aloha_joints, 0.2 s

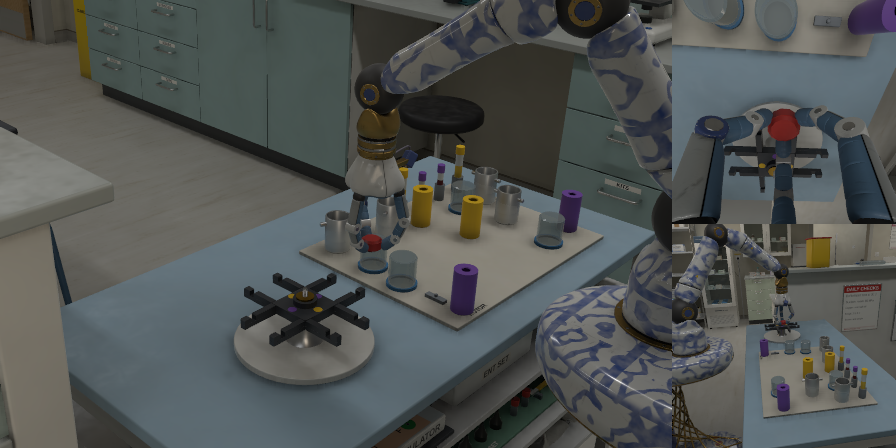R joints -35 27 -15 100 8 54 -137, 485 182 138, 0 0 -100, -89 45 0, 26, tips 0 -21 145, 18 11 146, -18 10 146. Torso joints 527. Base. Camera -310 1124 764, 61 -66 -44, -72 -69 3
[-0.614, 0.470, -0.267, 1.752, 0.147, 0.940, -2.390, 0.18, 0.000, -0.021, 0.145, 0.018, 0.011, 0.146, -0.018, 0.010, 0.146, 0.527, 0.000, 0.000, 0.000]

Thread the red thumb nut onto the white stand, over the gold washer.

[-0.648, 0.531, -0.201, 1.643, 0.120, 0.980, -2.435, 0.16, 0.000, 0.011, 0.125, -0.021, -0.011, 0.111, 0.019, -0.014, 0.113, 0.527, 0.000, 0.000, 0.000]
